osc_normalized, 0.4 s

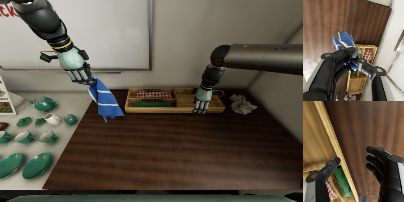R 534 -271 155, 0 1 -100, -99 16 0, 60, tips 0 -40 145, 23 38 146, 0 38 147, -23 37 147. L 519 280 359, 22 -1 -98, 97 6 22, 1, tips 0 5 142, 23 -4 144, 0 -13 147, -23 -5 144. Base. Head 0 46. Camera 135 0 615, 69 0 -72, 0 -100 0

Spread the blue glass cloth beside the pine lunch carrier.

[0.000, 0.000, 0.000, 0.000, 0.000, 0.000, 0.05, 0.000, 0.000, 0.000, 0.000, 0.000, 0.000, 0.000, 0.000, 0.000, 0.000, 0.000, 0.000, -0.074, -0.247, 0.190, 0.018, -0.065, -0.076, 1.00, 0.000, 0.000, 0.000, 0.000, 0.000, 0.000, 0.000, 0.000, 0.000, 0.000, 0.000, 0.000, 0.000, 0.000, 0.000, 0.000, 0.000]
